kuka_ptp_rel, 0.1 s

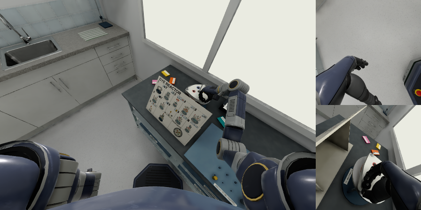R joints 31 35 -15 72 38 -82 -49, 571 -294 980, 0 0 -100, 82 58 0, 20, tips 15 29 124, 24 64 126, 6 65 126, -10 40 66, -21 39 59. L joints 96 17 0 22 -7 -34 -33, 29 467 594, -38 -44 -81, -38 -72 57, 96, tips 15 12 123, 21 -106 124, 4 -106 125, -13 -107 122, -28 -104 102. Torso joints 720. Base. Camera 105 3 1570, 57 2 -82, 4 -100 0

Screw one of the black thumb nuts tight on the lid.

R: PTP_REL {A1 -1.82, A2 -2.94, A3 0.28, A4 4.21, A5 -7.58, A6 2.86, A7 12.32}
R: GRIP(2.0)
R: SET_thumb({thumb_x 0.9, thumb_y 6.6, thumb_z -3.0})
R: SET_index({index_x -0.5, index_y -3.8, index_z -1.5})
R: SET_middle({middle_x -0.1, middle_y -3.4, middle_z -1.7})
L: PTP_REL {A1 -0.01, A2 0.04, A3 0.00, A4 -0.08, A5 -0.01, A6 0.03, A7 0.03}
